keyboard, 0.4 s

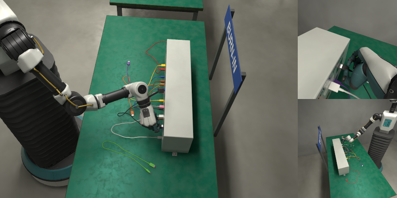R 87 1235 693, 45 89 -6, -1 -6 -100, 5, tips 17 31 108, 18 58 109, 6 46 63, -10 44 55, -22 42 51. Base. Camera 1344, 3 82 57, 100 -3 0

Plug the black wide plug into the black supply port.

> a3 f1 s2 k1 e2 x5 thumb 1 1 -1 index 0 0 1
